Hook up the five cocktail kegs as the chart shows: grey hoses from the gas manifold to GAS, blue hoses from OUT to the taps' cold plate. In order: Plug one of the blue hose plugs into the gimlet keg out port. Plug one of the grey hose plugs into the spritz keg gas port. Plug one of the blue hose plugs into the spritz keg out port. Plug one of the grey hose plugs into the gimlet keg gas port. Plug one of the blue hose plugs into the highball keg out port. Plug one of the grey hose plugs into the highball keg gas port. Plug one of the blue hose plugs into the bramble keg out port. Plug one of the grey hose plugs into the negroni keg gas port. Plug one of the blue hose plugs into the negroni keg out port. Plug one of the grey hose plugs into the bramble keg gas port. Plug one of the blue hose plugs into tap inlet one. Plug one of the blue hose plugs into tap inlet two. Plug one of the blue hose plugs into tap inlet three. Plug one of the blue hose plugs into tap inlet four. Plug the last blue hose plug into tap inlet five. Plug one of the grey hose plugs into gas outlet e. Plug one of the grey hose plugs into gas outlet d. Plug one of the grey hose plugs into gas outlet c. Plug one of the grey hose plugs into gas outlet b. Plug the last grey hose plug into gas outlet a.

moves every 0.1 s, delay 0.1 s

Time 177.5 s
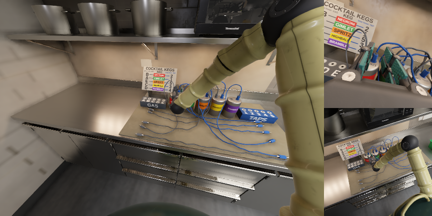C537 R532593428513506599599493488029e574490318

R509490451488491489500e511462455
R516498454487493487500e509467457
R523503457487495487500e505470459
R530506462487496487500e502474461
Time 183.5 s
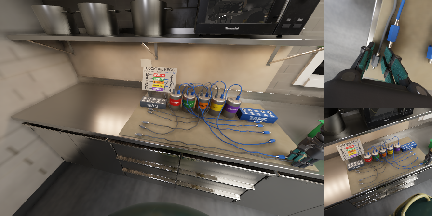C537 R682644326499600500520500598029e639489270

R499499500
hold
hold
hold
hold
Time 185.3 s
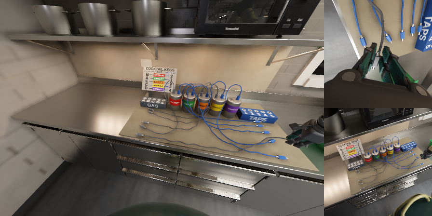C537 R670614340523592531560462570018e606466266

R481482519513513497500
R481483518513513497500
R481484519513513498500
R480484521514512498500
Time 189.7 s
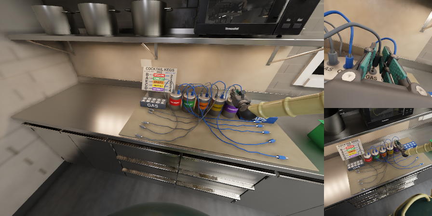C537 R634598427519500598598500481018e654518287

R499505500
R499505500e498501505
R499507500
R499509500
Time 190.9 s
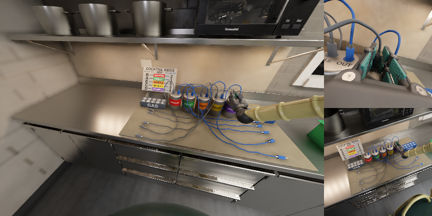C537 R634604427520498598598500480018e655521290

R499499500
R499497500
hold
hold
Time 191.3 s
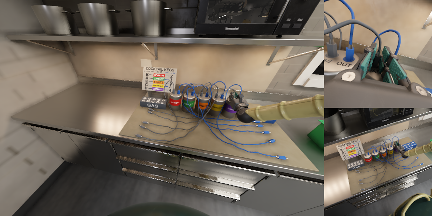C537 R634603427520500598598500480018e655520289

R499497499500500500511
hold
hold
R500501500
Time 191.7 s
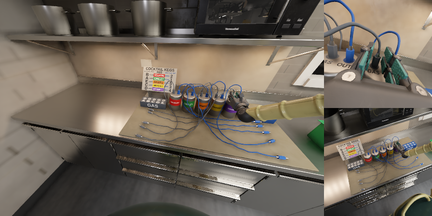C537 R634602427520500598598500480029e655520289

R499499494e499495496
R496493483498500498500
R492485471495499495500
R490479464491499492500e491462469
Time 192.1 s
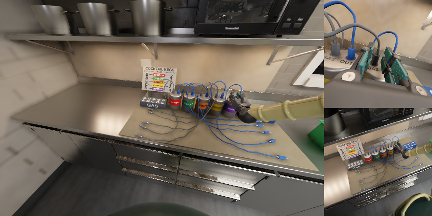C537 R633600420519503598598496481029e655515283

R491479463488499489500e479451470
R492481467486499488500e470447473
R493485470485498487500e464449477
R496489471484498487500
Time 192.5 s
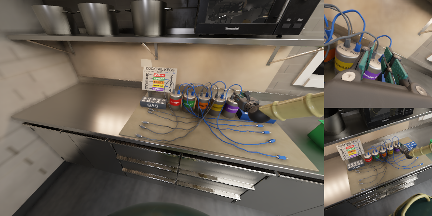C537 R630592405518518597596476486029e644494271

R498492471484498488500
R498495472484498488500
R499499473484498488500
R501502475484498488500e450465496
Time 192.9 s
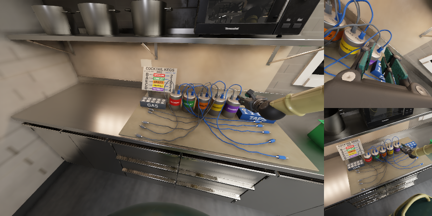C537 R630589393520535591590457497029e627477264

R502504475484497488500e451470499
R504504477484496489500e454475500
R506506478483496490516e458480501
R509507480483496490500
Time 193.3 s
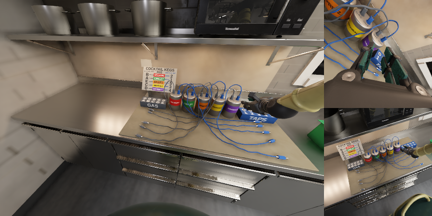C537 R632592383522552583582444513030e610467262

R512507483483495491500
R515507485483495491500
R517507487482494492500
R519507490482493494500
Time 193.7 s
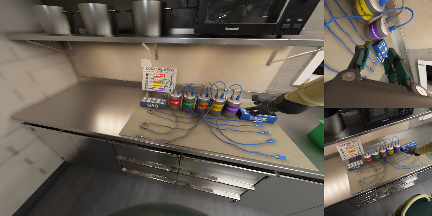C537 R638595376524568570572440534045e600463263

R521508493483492495500
R524508496484491496500
R525508500484490497500
R525508504484489498500
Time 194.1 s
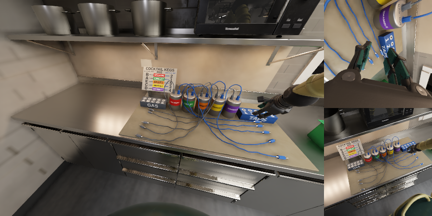C537 R648598374520581554562447557045e605466265

R525508508484489499500
R525509512485488499500e534521510
R526510515486487500500e537525512
R526510518487487500500e536528517
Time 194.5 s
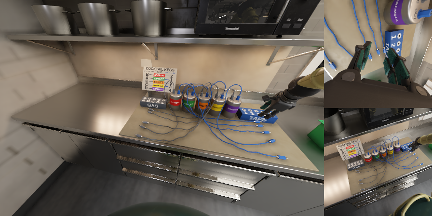C537 R659602379513592537549461578045e619474269

R525511523487487500500
R525513526487486501500
R524515528488486501500
R525518528488486501500
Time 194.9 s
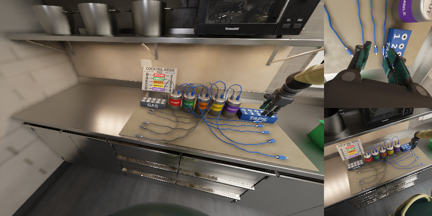C537 R670608390506598520532479592045e632489281

R523522528489486501500
R519525527490487502500
R515527522492489502500e512542533
R510528516494491501500e509536527
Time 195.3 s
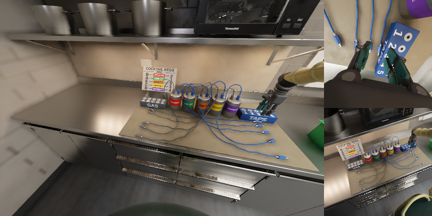C537 R678618401500600505513495599045e638508298

R505524509496493500500
R501518504498496500500
R499511501499498500500
R499504500
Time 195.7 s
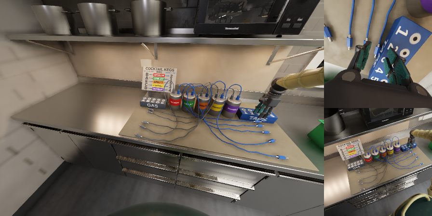C537 R680627404499600500506500600045e640516304

hold
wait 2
R499499500500500500472
hold
hold
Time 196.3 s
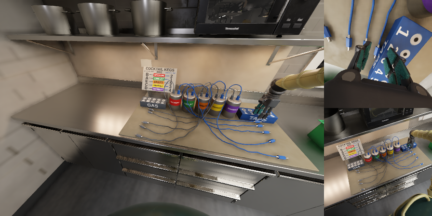C537 R680627404499600500506500600042e640516304

R500499499
hold
hold
R494500499502500499500
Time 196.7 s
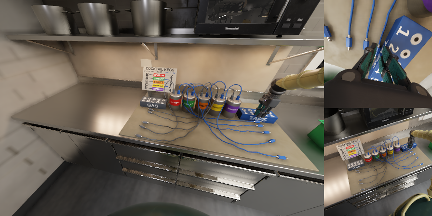C537 R680627404499600500506500600017e640516304

R487500497506500498500
R481499493510499498500
R478499491513499498500
R480506494512499498500
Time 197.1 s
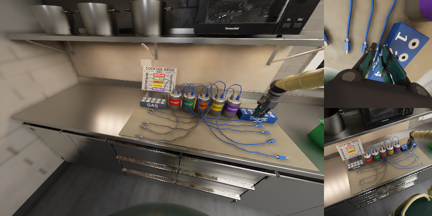C537 R675628402502599510505490599017e640508297

R487515499508500498500
R495522503504500499500e504506502
R500524503502500500500e507513505
R501521502e505513507
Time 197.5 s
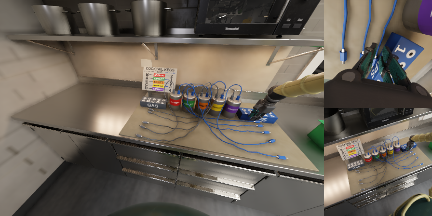C537 R671635401504598521504479598017e641509296

R500517501e503510507
R498513501e502507505
R498510501e501506504
R499506500e501504503
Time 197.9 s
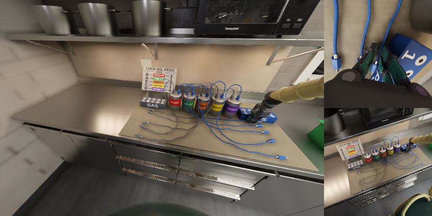C537 R670642402504598521505479598017e642513299

hold
hold
R499499499500500500483
hold
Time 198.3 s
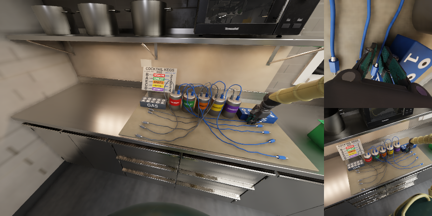C537 R670643402504598521505479598017e642513299

hold
hold
hold
hold
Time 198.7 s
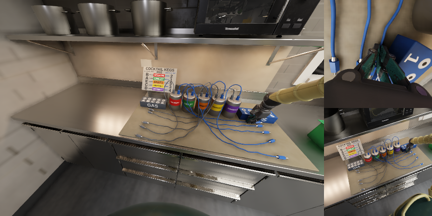C537 R670643402503598521505479598005e642513299

hold
hold
R495499497
R491499494
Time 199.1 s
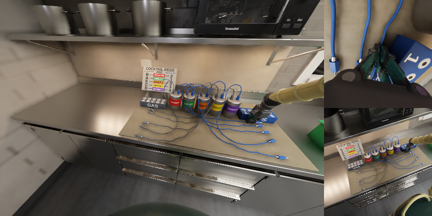C537 R670643402503598521505479598005e642512299

R488498491
R486498490
R487499491
R490500494500500500515
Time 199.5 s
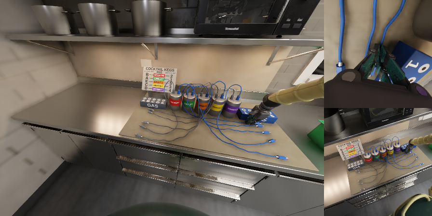C537 R665643398504598521505478598005e639508298

R495501497
hold
R500500499
R501499500499500500510
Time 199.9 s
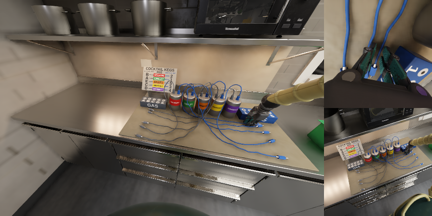C537 R664643397504598522505478598021e639508297

R506494501496501501500
R512490501492503502500
R517487502490503502500
R517486502490503502500
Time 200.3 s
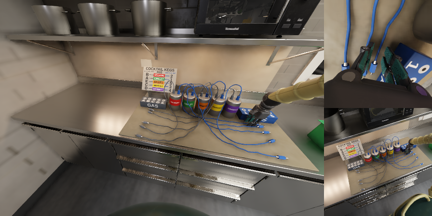C537 R667640397502599514508486599031e639510299

R516486503491503502500e502511508
R514487503491503502500
R508492502
R502498501498501500500
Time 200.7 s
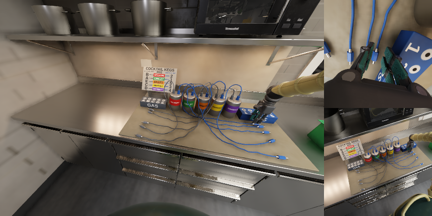C537 R674635399499600500512500599031e639514303

R499499500
hold
R499500500500499500494
R499508499500497500500
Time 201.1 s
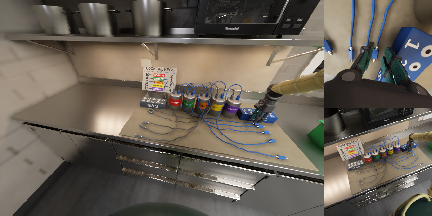C537 R674635399499600500512500599031e639514303

R499515498500495500500
R499517499
R499515500500498500500
R498512500
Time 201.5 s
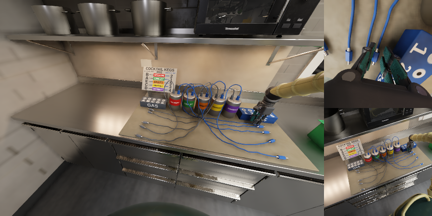C537 R674641399499600499507501600024e640517305

R499509498
R500507498
R500506500501500500475
hold
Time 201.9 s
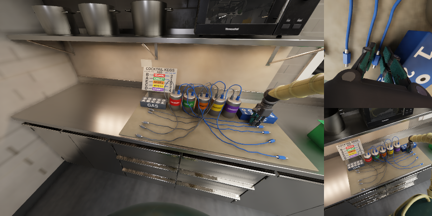C537 R674642399500600499507501600024e640518306

hold
hold
hold
hold
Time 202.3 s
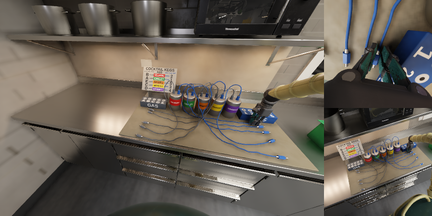C537 R674642399500600500506500600017e640517306

R500507500500500501512
hold
hold
hold
R500497498500501501507
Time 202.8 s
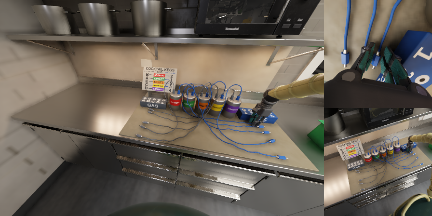C537 R674644398500600500506500600028e640518305

R500487498
R500481499
R499478500e500491492
R498483501e500494495
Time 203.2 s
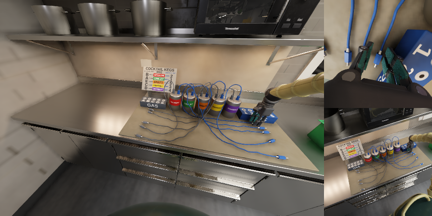C537 R674638398499600500507500600036e640515303

hold
hold
hold
hold
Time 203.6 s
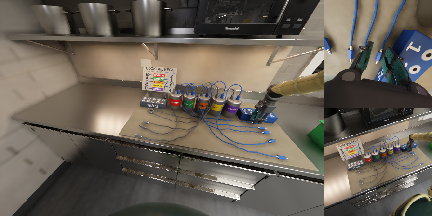C537 R674636398499600500507500600036e640514302

hold
R499499500500500500490
hold
hold
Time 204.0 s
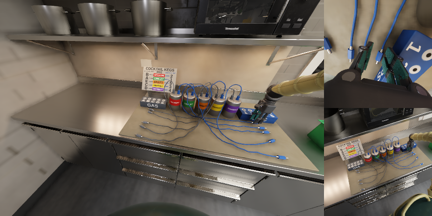C537 R674635398499600500507500600031e640514303

hold
R500498500503500499500
R500498501508502499500
R500501501510503499500
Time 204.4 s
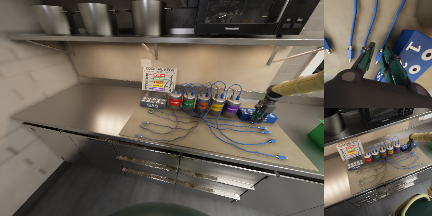C537 R674635399500600503507497600026e640513300

R500508502510503499500
R500513503507502499500
R500516503
R500514502501500500500
